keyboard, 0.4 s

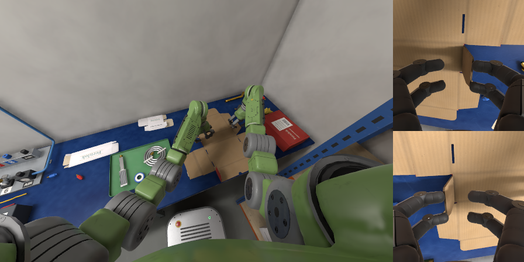R 261 674 535, -13 99 -4, -92 -13 -37, 31, tips 18 -26 129, 18 21 129, -18 21 129, -18 -23 129. L 38 674 443, 12 99 5, -92 13 -37, 37, tips 18 25 129, 18 -28 131, -18 -28 131, -18 25 129. Base. Head -10 54. Camera 749, 0 81 59, 100 0 0

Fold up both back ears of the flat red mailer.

R> a35 f2 s14 z5 index 0 4 1 middle 0 4 1 ring 0 -3 1 L> d35 f2 w15 thumb 0 0 2 ring 0 1 1
